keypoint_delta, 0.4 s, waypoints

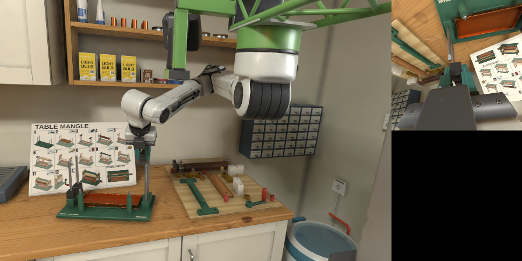R -170 302 832, -1 88 47, -100 0 -2, 24. Base. Camera 1423, 1 23 97, 100 -6 0

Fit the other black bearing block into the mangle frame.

R511514492491500499513500501 B500500500
